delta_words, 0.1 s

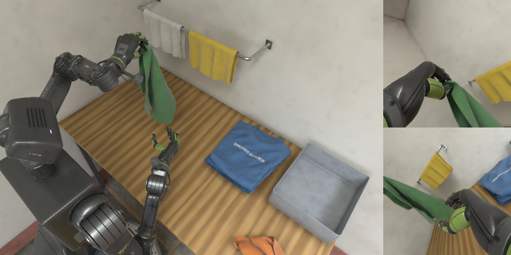R -127 831 670, -47 1 88, 88 -1 47, 50, tips 15 17 124, 21 80 125, 4 84 125, -12 82 121, -28 83 109. L -176 540 843, 31 53 79, -20 85 -49, 0, tips 16 -45 121, 21 -61 126, 3 -59 125, -12 -53 121, -27 -55 110. Base. Camera 1924, 0 76 65, 100 0 0

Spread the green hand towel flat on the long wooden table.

R left 20 down 4 away 18 cw 2 close 1t499499500i500498500m500498500r500497500l500497500 L right 0t503474485i498523490m501510495r500499500l500500500 B500500500
